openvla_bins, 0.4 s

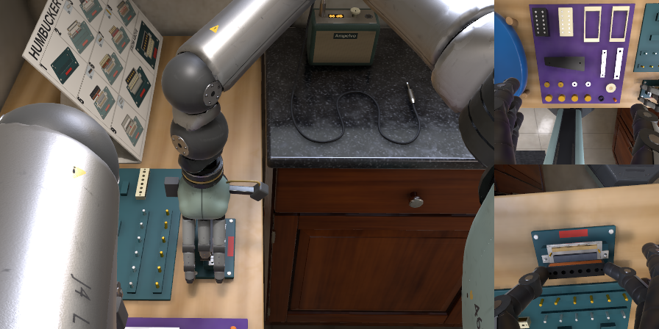R -66 112 863, -1 67 74, -1 74 -67, 65, tips 0 -43 145, 23 82 143, 0 40 146, -23 83 143. L -153 195 513, 1 66 75, 10 -75 66, 126, tips 0 76 145, 23 -74 147, 0 -74 147, -23 -74 147. Base. Camera 769, 0 -66 -75

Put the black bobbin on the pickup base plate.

127 130 130 128 128 128 101 128 128 128 128 128 128 128 128 128 128 128 128 128 128 128 128 128 128 255 128 128 128 128 128 128 128 128 128 128 128 128 128 128 128
